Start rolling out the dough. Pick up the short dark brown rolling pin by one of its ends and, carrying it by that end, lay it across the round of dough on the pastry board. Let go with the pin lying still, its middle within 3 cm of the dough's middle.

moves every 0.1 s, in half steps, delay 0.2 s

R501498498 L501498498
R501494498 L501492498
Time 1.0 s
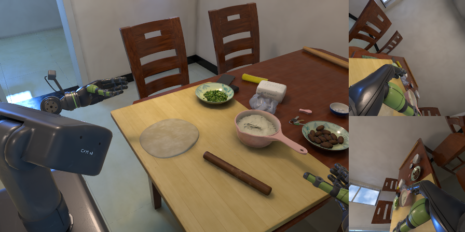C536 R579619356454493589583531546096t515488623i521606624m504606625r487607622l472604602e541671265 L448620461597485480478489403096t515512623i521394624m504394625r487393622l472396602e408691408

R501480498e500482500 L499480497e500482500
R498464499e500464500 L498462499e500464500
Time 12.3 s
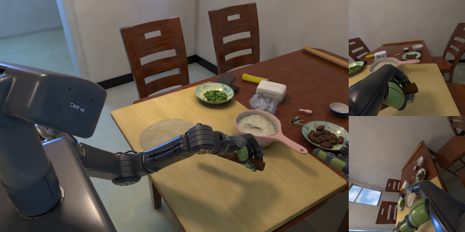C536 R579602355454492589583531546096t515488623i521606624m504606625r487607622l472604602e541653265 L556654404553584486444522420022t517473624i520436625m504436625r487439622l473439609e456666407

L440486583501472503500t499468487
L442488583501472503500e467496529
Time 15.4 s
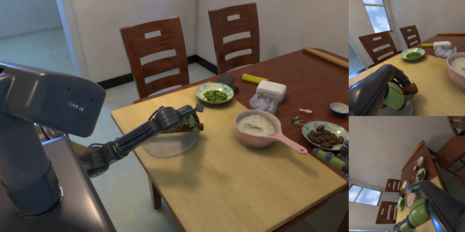C536 R579602356454493589583531546096t515488623i521606624m504606625r487607622l472604602e541653265 L517666462548585521503522402022t515474624i520436625m504436625r487439622l472438609e427667417

L499518502499500497500t498475492i500514496m500507498r501504499
L498510499t499491498i500505499m500502499r500501500l500501500
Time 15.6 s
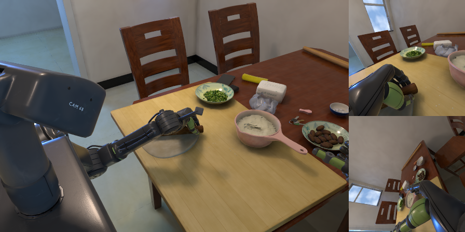C536 R579602356454493589583531546096t515488623i521606624m504606625r487607622l472604602e541653265 L517670463549585521503522403022t515474624i520436625m504436625r487439622l472438609e425669416

L498502499t500501500i500499500m500499500r500499500l500499500
L498500499t500503500i500497500m500497500r500497500l500497500
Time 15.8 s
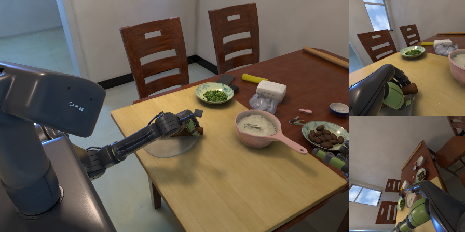C536 R579602356454493589583531546096t515488623i521606624m504606625r487607622l472604602e541653265 L517672464550584520503522402023t515474624i520436625m504436625r488439622l472438609e425669416

Lt500504500i500495500m500495500r500496500l499495500
Lt500510500i500488500m500488500r500486500l498484500
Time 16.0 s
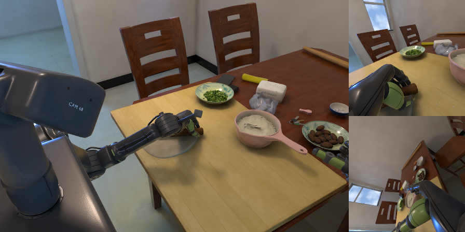C536 R579602356454492589583531546096t515488623i521606624m504606625r487607622l472604602e541653265 L517672463550584520503522402027t515476624i520435625m504435625r487438622l472437609e425669415

Lt500508500i500489500m500490500l499486500
Lt500504500i500493500l501489500
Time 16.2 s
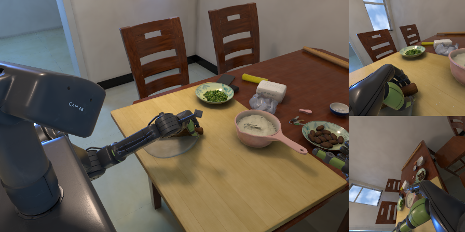C536 R579602356454493589583531546096t515488623i521606624m504606625r487607622l472604602e541653265 L517672463549584520503522402031t515478624i520432626m504432625r487435622l472435609e425669415

hold
Lt500497500i501503500m500502500r500501500l501501500
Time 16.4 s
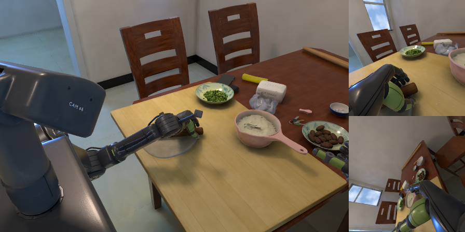C536 R579602356454493589583531546096t515488623i521606624m504606625r487607622l472604602e541653265 L517672463549585520503522402045t515484624i520424626m504424625r487425622l471423610e425669415

Lt500497500
L498496499t500505500i500495500m500494500r500494500l500494500
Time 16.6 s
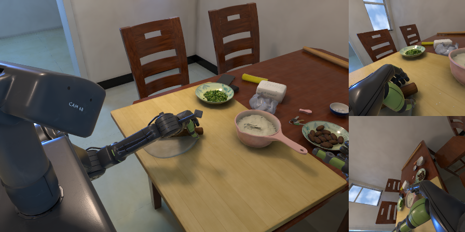C536 R579602356454492589583531546096t515488623i521606624m504606625r487607622l472604602e541653265 L517672463549585520503522402046t515484624i520423626m504423625r487424622l472421610e425669415

L498486499t500514500i500486500m500486500r500486500l500486499
L496474498e505490513
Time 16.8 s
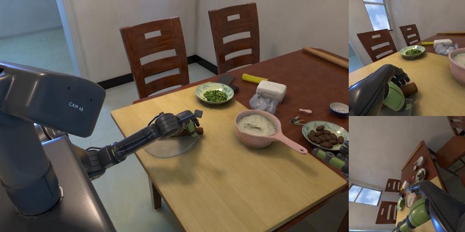C536 R579602356454492589583531546096t515488623i521606624m504606625r487607622l472604602e541653265 L517672463549585520503522402042t515482624i521425626m504425625r487425622l472423610e425669415

L495458498r500491499
L489444495
